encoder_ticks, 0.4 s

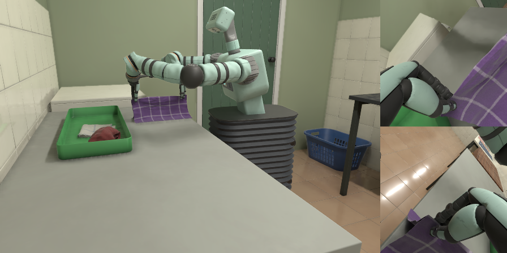R joints 97 41 -64 117 113 -71 17, 381 67 105, 0 0 -100, -15 99 0, 0, tips 13 28 105, 19 38 104, 5 40 106. L joints 90 53 -57 80 131 -82 -15, 609 103 105, 1 0 -100, -15 99 0, 0, tips 12 -28 105, 16 -40 105, 4 -40 106. Torso joints 137. Base. Camera 565 1439 346, -15 -95 -28, -99 16 0
3153,2510,1320,3380,3329,1240,2246,0,13,28,105,19,38,104,5,40,106,3073,2650,1400,2953,3534,1114,1875,0,12,-28,105,16,-40,105,4,-40,106,137,0,0,2048

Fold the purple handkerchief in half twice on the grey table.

3281,2427,1335,3323,3390,1223,2325,0,14,47,98,16,28,100,4,34,103,3095,2774,1434,3025,3640,1033,1917,0,15,-47,98,16,-28,100,4,-34,103,137,0,0,2048
